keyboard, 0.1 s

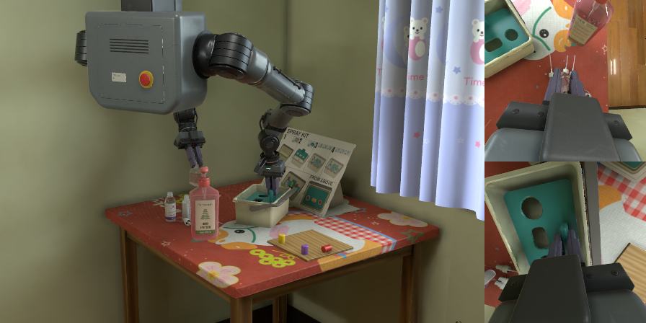R 114 704 2381, 10 97 24, 93 0 -36, 11. L -167 600 2380, 25 77 -59, -89 -5 -45, 17. Base. Camera 815, 0 24 97, 100 0 0

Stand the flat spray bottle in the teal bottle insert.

R> r14 s11 k1 z18 L> d8 f1 w1 i1 q4 j2 x17
